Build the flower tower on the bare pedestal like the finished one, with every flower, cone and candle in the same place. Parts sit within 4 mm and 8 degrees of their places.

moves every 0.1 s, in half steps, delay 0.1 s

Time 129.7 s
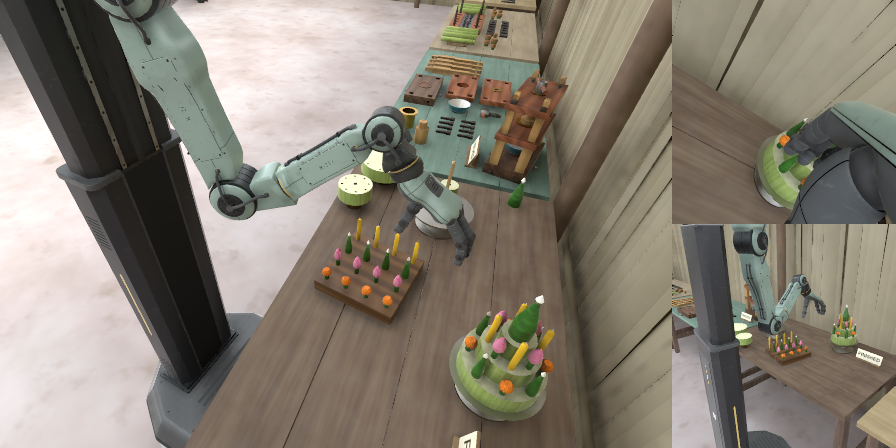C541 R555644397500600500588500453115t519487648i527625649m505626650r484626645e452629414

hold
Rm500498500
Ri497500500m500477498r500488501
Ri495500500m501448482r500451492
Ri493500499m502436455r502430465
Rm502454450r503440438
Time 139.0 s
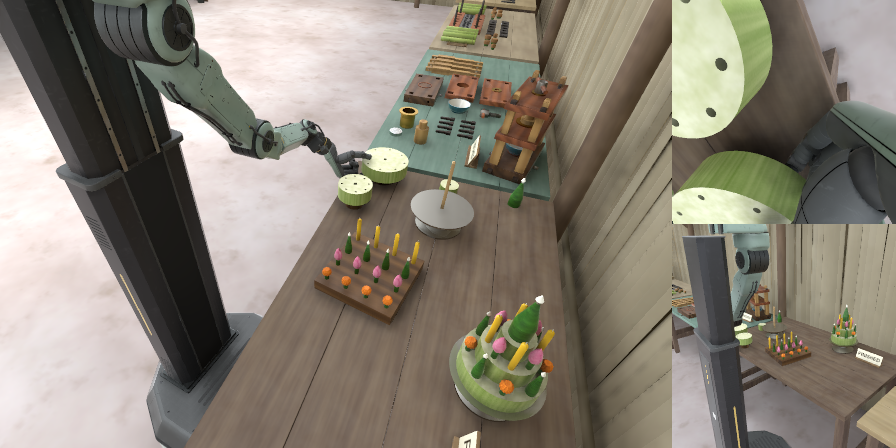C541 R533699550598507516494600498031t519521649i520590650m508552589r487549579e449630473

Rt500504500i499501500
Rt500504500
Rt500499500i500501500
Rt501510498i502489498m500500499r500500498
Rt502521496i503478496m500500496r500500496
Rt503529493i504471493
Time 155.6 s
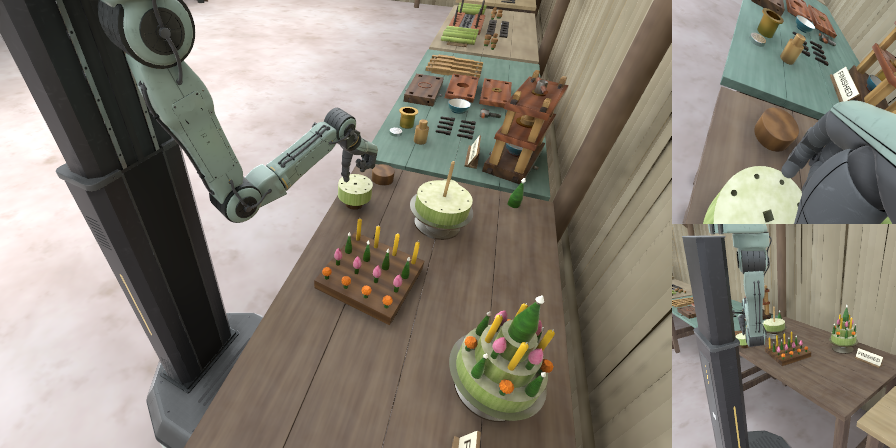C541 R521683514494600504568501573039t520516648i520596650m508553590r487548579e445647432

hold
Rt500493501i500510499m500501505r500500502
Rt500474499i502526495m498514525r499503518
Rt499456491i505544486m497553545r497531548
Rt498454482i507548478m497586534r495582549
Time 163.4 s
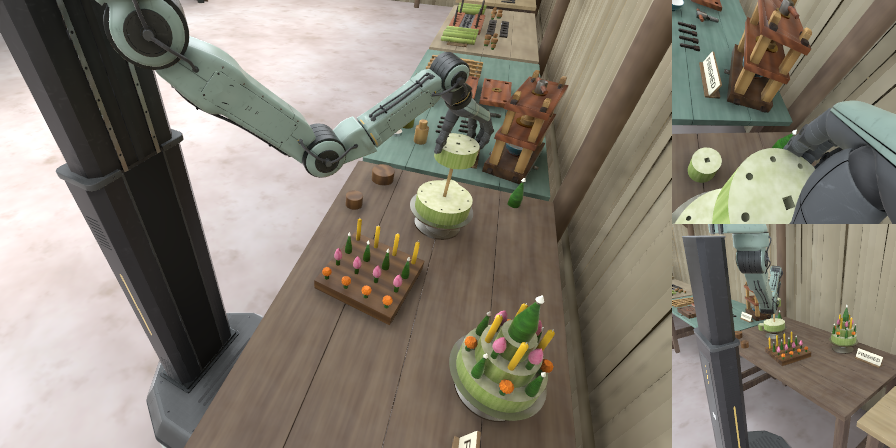C541 R590640491496600505588501547109t519491648i527620651m505619650r484615645e495620442

R497506497
R499510498
R500512500
R499514498
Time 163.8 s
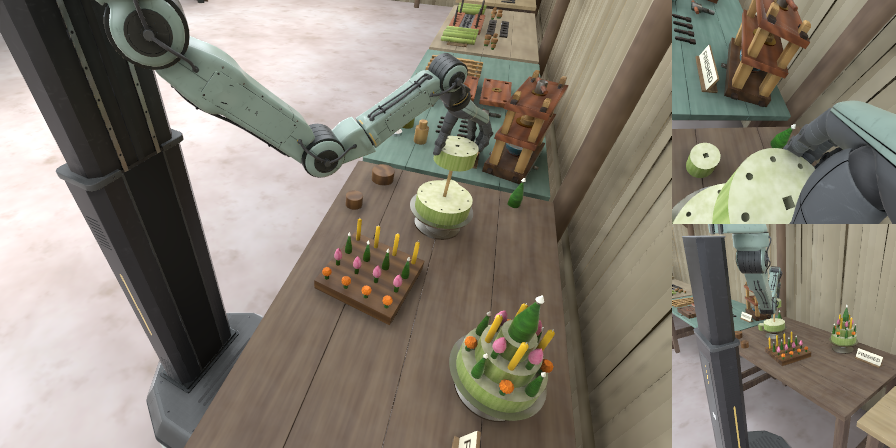C541 R590642490496600504589502545109t519491648i527620651m505619650r484615645e495620442

R499516498t502530503i499483503m501485501
R500520500
R500530500
R499542498
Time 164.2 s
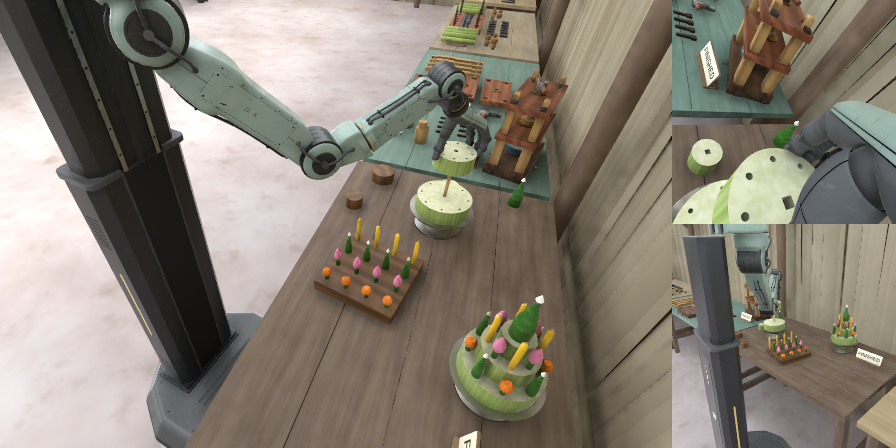C541 R590647490496600504589502545109t520491648i527619651m505619650r484615645e493622442

R499548498
R497550500
R497548500
R499548498
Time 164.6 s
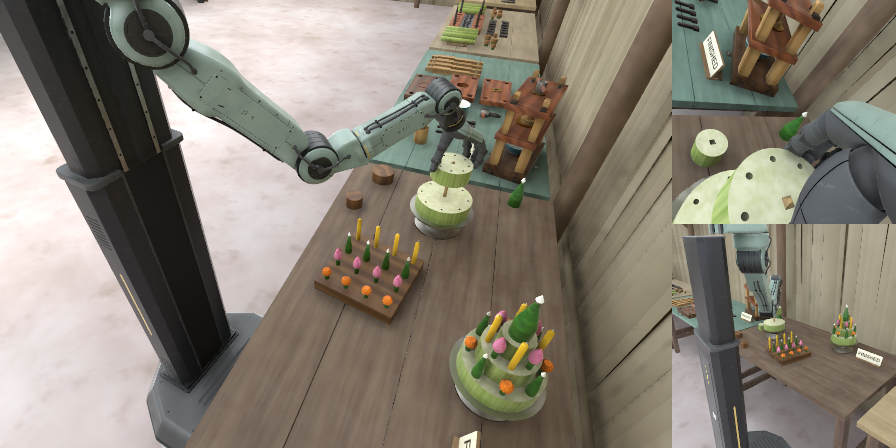C541 R590657490496600504589502545109t520491648i527619651m505619650r484615645e491624441

R499550498
R497548500
R497538500t500529503i499482503
R499526498
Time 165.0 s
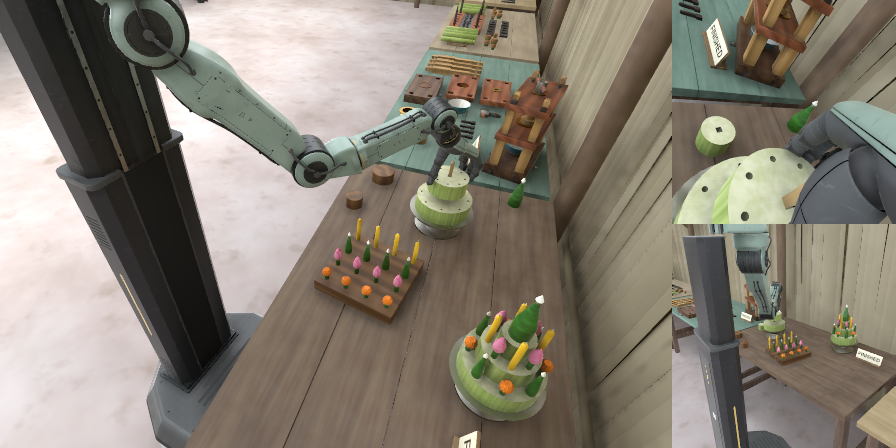C541 R590669490496600504589502545109t520491648i527619651m505619650r484615645e489626440

R499518498
R497512500t500522503i499487502m500489500
R497508500t500507501i500496501m500496500
R499506498t500499500i500501500m500501500
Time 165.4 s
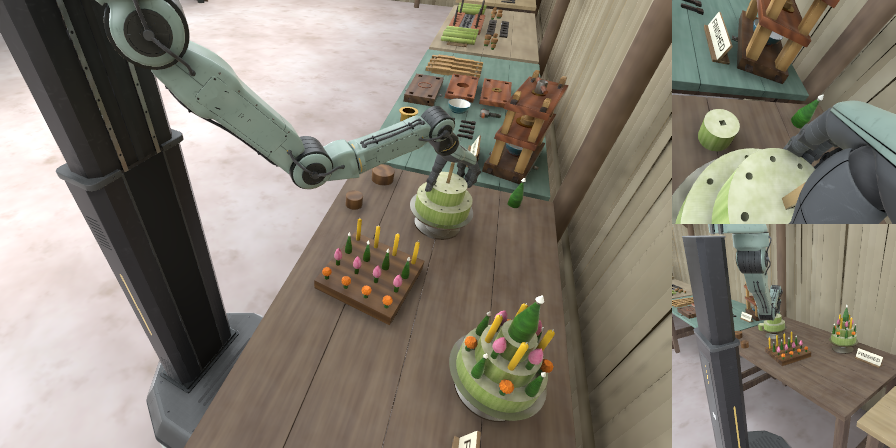C541 R590674490496600504589502545109t520491648i527619651m505619650r484615645e488627439

Rr500501500
Rm500501500r500502500
Rt500500501i500499500m500501500
Rt500498499i500501499m500503500r500504500
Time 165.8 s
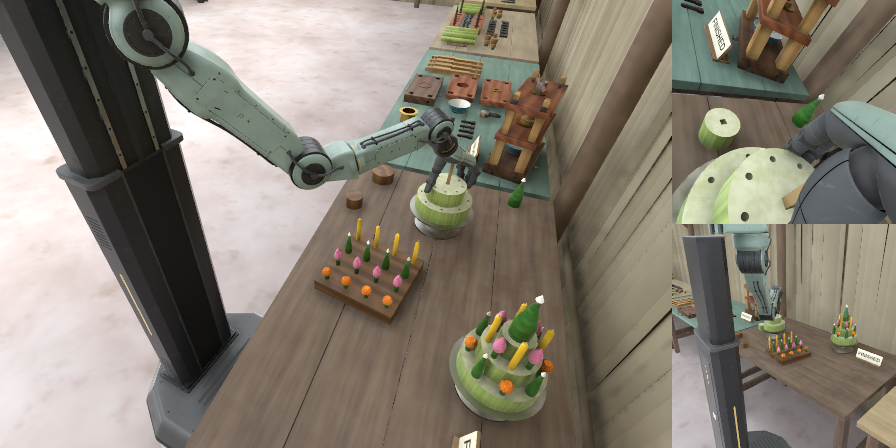C541 R590674490496600504589502545114t520488648i527622650m505621650r484617645e488627439

Rt500494498i500505497m500507499r500508500
Rt500490496i500513493m500510497r500515497
Rt499491496i500516490m500509496r500513496
R500500500t499496497i500511492m500505497
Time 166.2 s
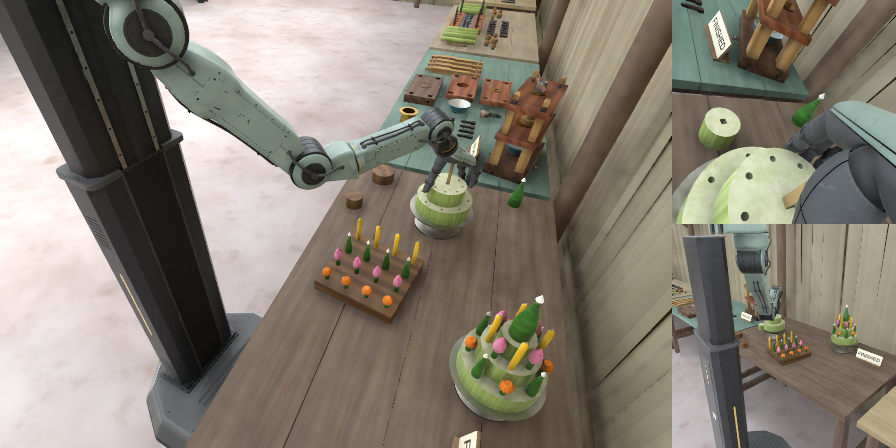C541 R590674490496600504589502545115t520481645i527629647m505629648r484628644e488627439

Rt500501500i500503499
Ri500497503
R500490500t501501500
R499476498i500497502
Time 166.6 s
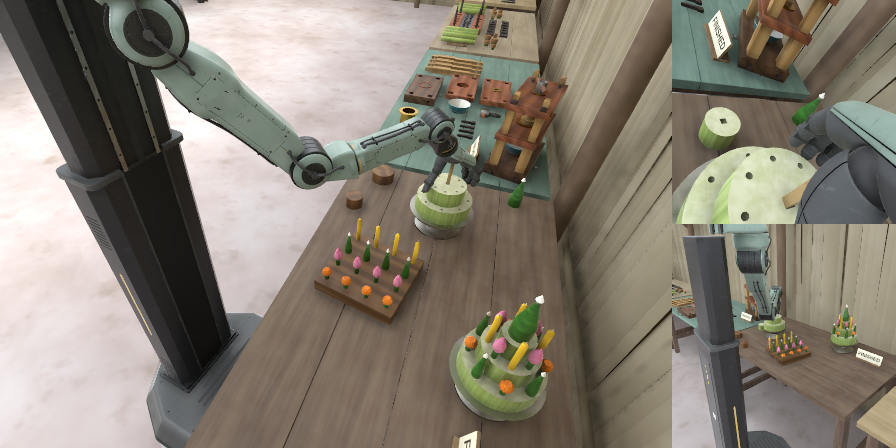C541 R590674490496600504589502545115t520480644i527634644m505633646r484633642e488627439

R499446498
R495418494500504500500t499500500
R486398478502510499500
R476390460502516496500
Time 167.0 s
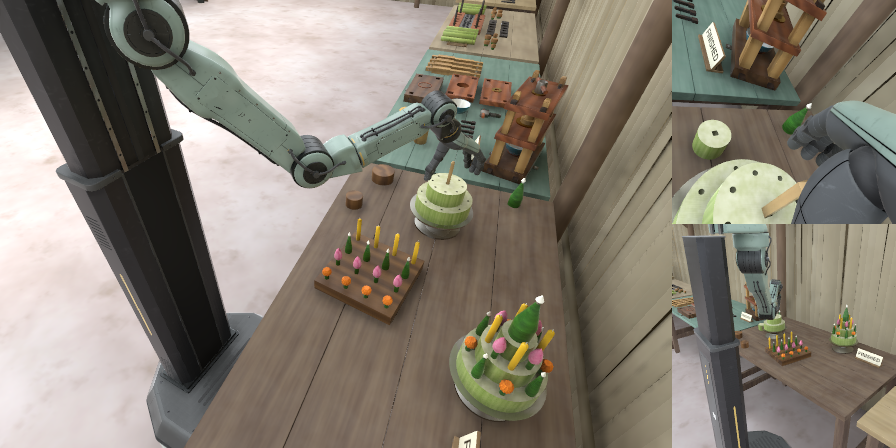C541 R589657488497600505591501541115t520480644i527633645m505633646r484633642e488626439

R465396443500524494500
R459406433499528496500
R453414422499532496500
R446422412500536494500
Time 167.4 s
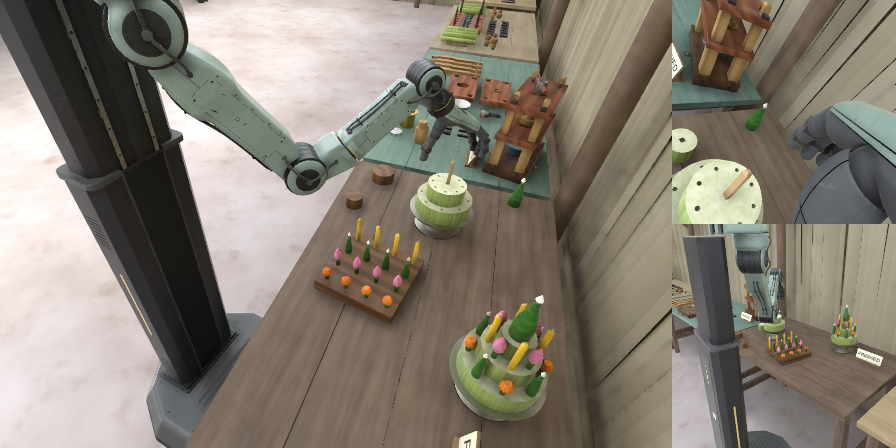C541 R581638476503600505597496525115t519480644i527633645m505633646r484633642e485629437

R440442401499542493500
R437464394498546491500
R433484389496546493500
R433496389495546494500
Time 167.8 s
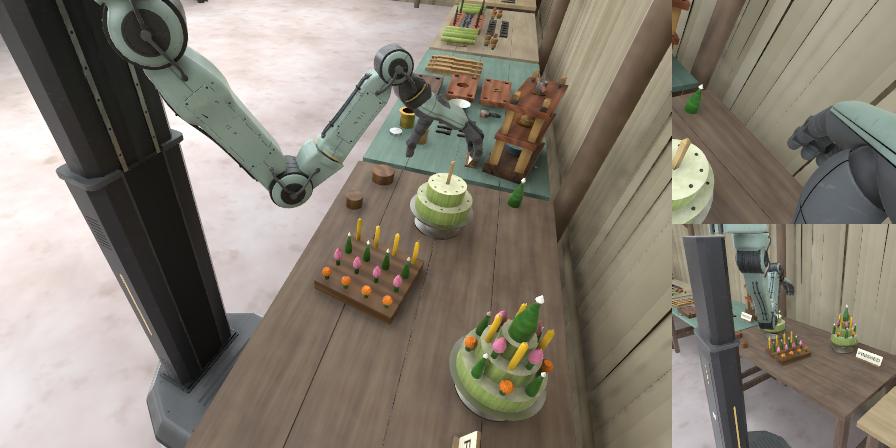C541 R568627454512599503599488492115t519480644i527633645m505633646r484633642e477636433

R433500389494548492500
R434502391494548492500
R434502391492548494500
R434502391490548495500
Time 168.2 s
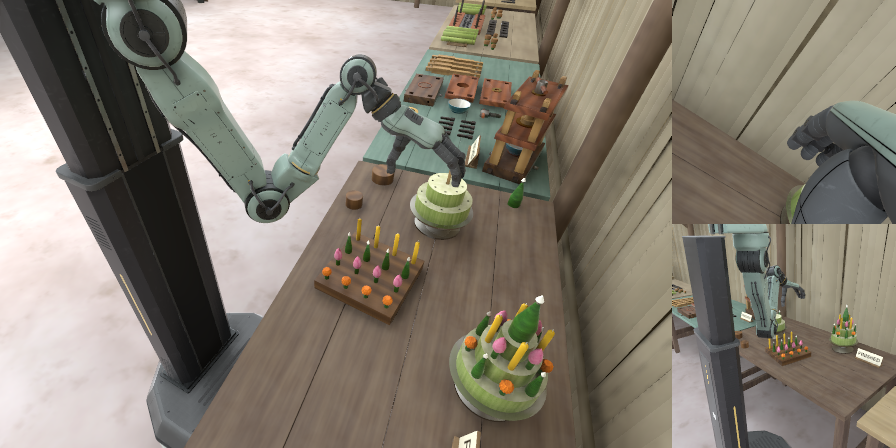C541 R551626426518598493587481454115t519480644i527633645m505633646r484633642e461644426

R440500398490544495500
R449500412490538495500
R464502439493528498500
R479502466496516501500
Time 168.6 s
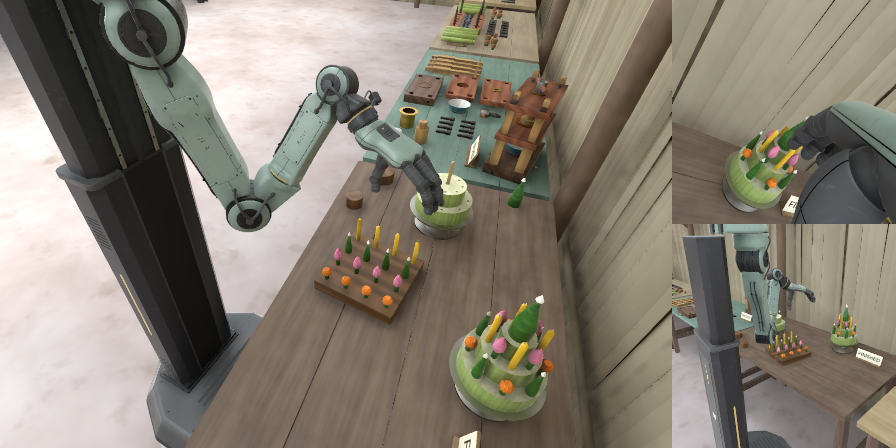C541 R540626409519597484571475434115t519480644i527633645m505633646r484633642e454646423

R493500485
R499500496497502500500
hold
hold
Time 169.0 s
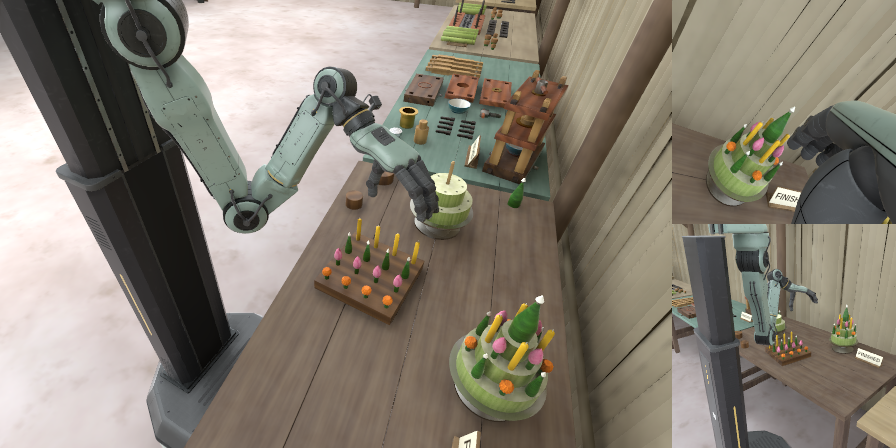C541 R538626405519596481568474431115t519480644i527633645m505633646r484633642e452647422

hold
hold
R502502499
hold
hold
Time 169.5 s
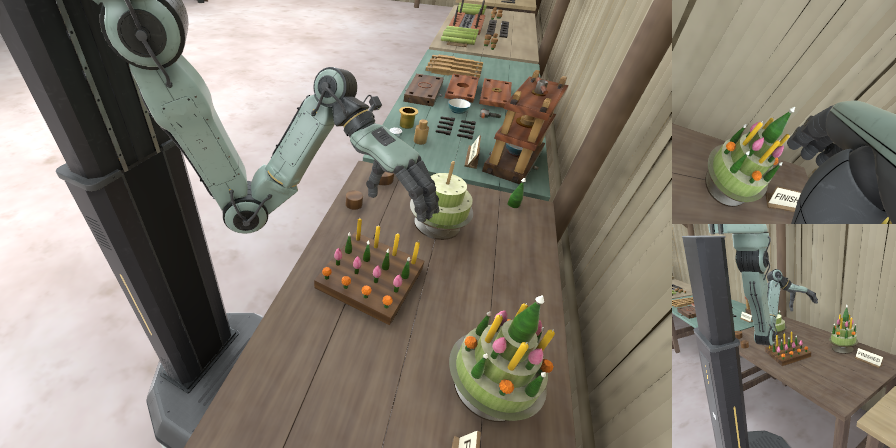C541 R538627405519596481568474432115t519480644i527633645m505633646r484633642e452647422

hold
Ri499499500m500497501
Rt500502501i497497501m500477499r499487503
Rt500506503i494495502m501436480r500450496
Rt501507504i494494503m502428454r502421465
Rt500505503m503450449r503434444
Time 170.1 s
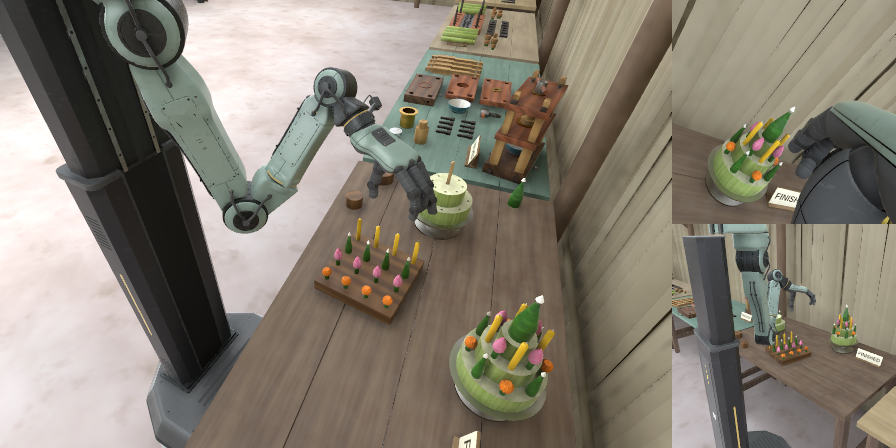C541 R538627405519596481568474432105t519483645i523629647m505585637r484598642e452647422

Ri498497501m502482469r503469445
hold
Rm500499494r500500490
Rr500500497
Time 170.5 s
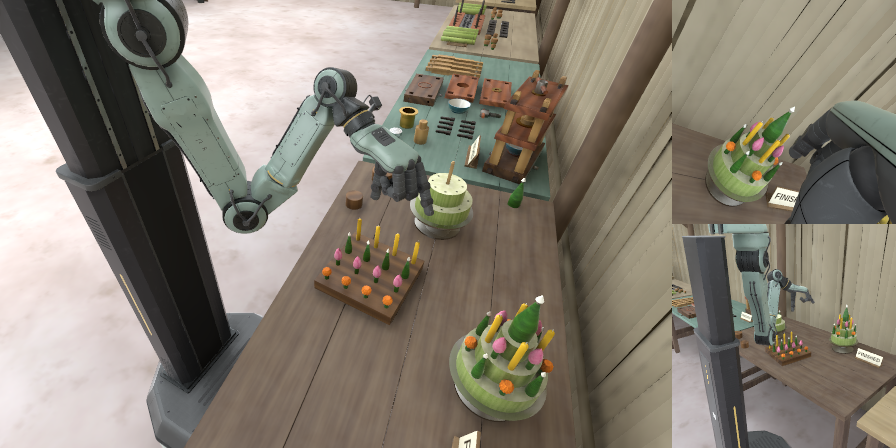C541 R538627405519596481568474432083t519487648i520625648m508552594r486549581e452647422

R499496498m500500496
R498492494500500503500
R490500472499502508500
R479514444500502516500
